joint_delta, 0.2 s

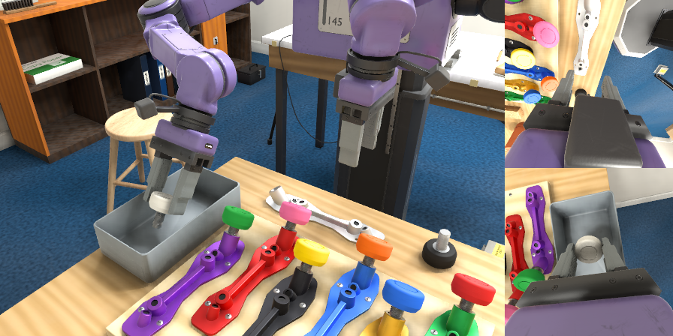R joints 72 32 99 92 -110 -90 -86, 638 -118 68, 57 -5 -82, -8 -100 1, 47. L joints 148 16 29 111 -19 -58 -36, 457 129 146, 0 -4 -100, -100 6 -1, 54. Torso joints 707. Camera 1038 318 493, -70 -47 -54, -54 84 -3

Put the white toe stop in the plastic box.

R492497488489481523497495 L513511495507506486497500
